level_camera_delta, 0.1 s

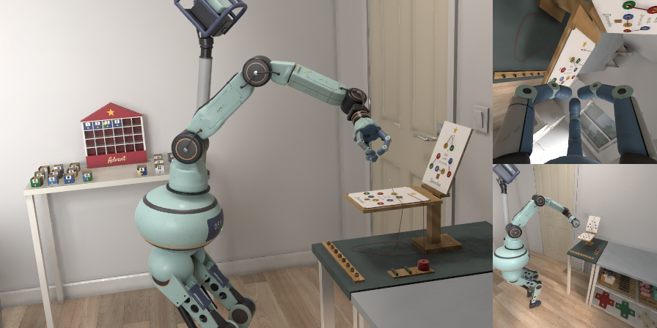R 384 440 1795, 13 59 -80, 10 -81 -58, 10, tips 0 -14 133, 11 7 133, -11 6 132. Base. Camera 1517, -2 24 97, 100 7 0

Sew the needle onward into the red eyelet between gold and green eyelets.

R505536500483500497501t500501500i500500500m500500501 B500500500
